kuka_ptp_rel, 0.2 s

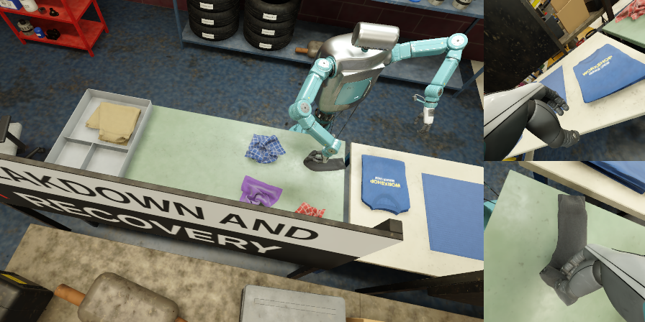R joints 91 51 -115 93 86 -72 10, 390 -336 62, -60 -42 -68, 56 38 -73, 2, tips 16 40 123, 20 57 125, 4 56 124. L joints -35 123 25 125 62 -37 67, 462 279 223, 0 0 -100, -98 19 0, 44, tips 15 -18 124, 21 -76 125, 4 -76 126. Torso joints 354. Base. Camera 1024 -1097 1585, -42 19 -89, 32 95 5

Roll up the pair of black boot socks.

R: PTP_REL {A1 -1.71, A2 -7.23, A3 -0.58, A4 -8.15, A5 2.42, A6 -4.88, A7 -3.64}
R: GRIP(0.0)
L: GRIP(43.8)
